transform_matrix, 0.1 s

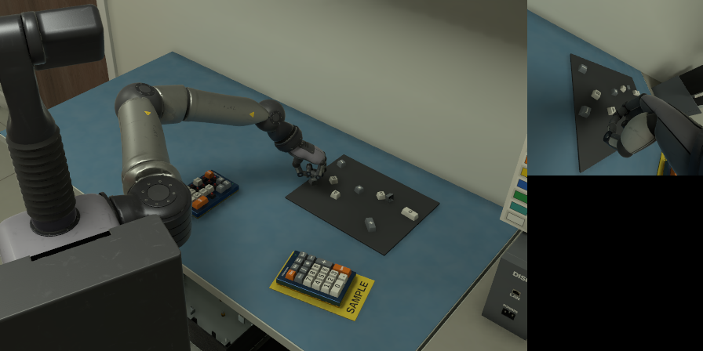R 287 -593 850, 0 0 -100, -54 -84 0, 0, tips 15 33 90, 16 42 92, 5 36 58, -9 35 51. Base. Camera -682 65 1787, 68 -38 -62, -48 -88 1
matrix: 0.844 -0.536 -0.005 0.287 -0.536 -0.844 0.001 -0.593 -0.005 0.001 -1.000 0.850; gripper: 0.000; thumb: 0.015 0.033 0.090; index: 0.016 0.042 0.092; middle: 0.005 0.036 0.058; ring: -0.009 0.035 0.051
base: 0.000 0.000 0.000

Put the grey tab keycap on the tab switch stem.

matrix: 0.870 -0.491 -0.044 0.278 -0.490 -0.871 0.022 -0.604 -0.049 0.003 -0.999 0.849; thumb: 0.015 0.029 0.090; index: 0.015 0.047 0.092; middle: 0.005 0.036 0.060; ring: -0.009 0.034 0.052
